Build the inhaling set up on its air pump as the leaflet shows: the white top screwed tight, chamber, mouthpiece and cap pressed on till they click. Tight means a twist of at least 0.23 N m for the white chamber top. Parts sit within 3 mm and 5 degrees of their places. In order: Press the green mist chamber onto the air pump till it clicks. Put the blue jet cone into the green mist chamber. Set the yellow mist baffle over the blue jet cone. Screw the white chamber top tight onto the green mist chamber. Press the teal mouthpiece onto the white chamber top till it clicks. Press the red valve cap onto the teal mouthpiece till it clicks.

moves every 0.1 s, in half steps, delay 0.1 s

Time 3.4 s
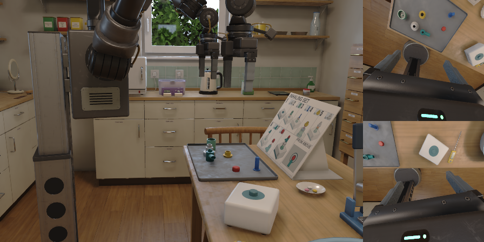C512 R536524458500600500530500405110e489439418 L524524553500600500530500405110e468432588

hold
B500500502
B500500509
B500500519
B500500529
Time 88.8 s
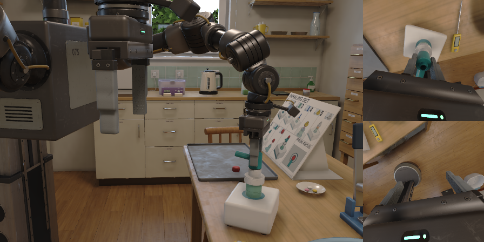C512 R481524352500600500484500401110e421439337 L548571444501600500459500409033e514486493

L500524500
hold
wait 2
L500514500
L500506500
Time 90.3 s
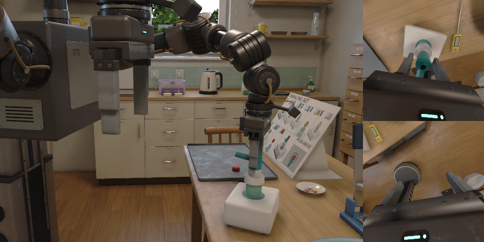C512 R481524352500600500484500401110e421439337 L549571444500600500458500409050e514486493

hold
L499494502
L500484500
L500474500
L500466500
L500458504
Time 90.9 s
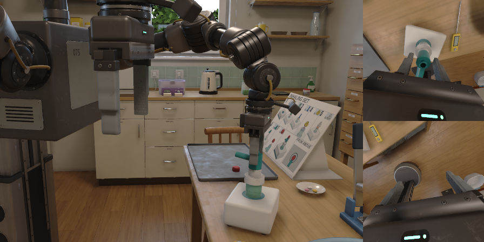C512 R481524352500600500484500401110e421439337 L549569444500600500458500409050e514484493

L500456513e496464513
L499462529500500500495e501462530
L502472546
L504482564
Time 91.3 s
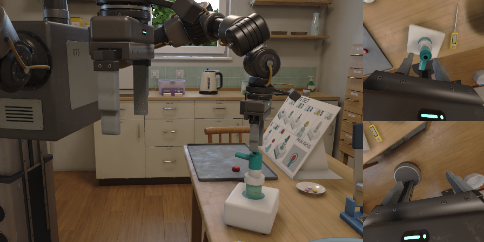C512 R481524352500600500484500401110e421439337 L549560446500600500458500409049e513478496

L505490585500502500500
L505498603
L505506616499502502500
L503516624499502502500e515498619
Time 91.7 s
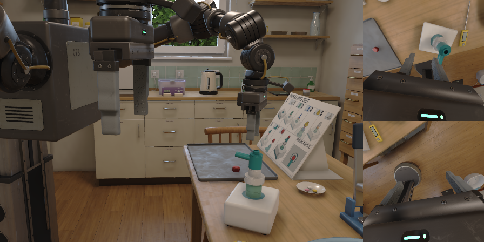C512 R481524352500600500484500401110e421439337 L550558462501600500457500410045e517474513

L504528627e508502615
L504544627502504501500
L504562627
L504578627500502500500
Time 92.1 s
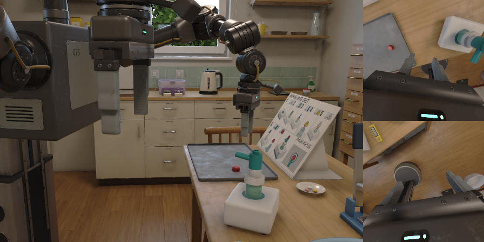C512 R481524352500600500484500401110e421439337 L551563487500600500455500411045e520475537

L506590628500502500500e494550602
L505590621e491548587
L504586609500502500500e489550577
L502572590500502500500e489544564
